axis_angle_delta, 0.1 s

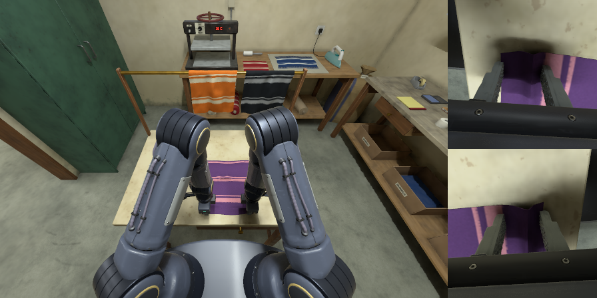R 347 -118 814, 0 0 -100, -100 0 0, 42. L 346 81 813, 0 1 -100, 100 0 0, 46. Base. Head 0 50. Camera 49 0 1599, 64 0 -77, 0 -100 0

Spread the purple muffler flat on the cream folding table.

right position: 0.5 0.0 -0.3; gripper: 3.6
left position: 0.5 0.0 -0.3; rotation: 0.09 -0.83 0.55 0.2; gripper: 3.7
base: 0.0 0.0 0.0
head: 0.1 0.0
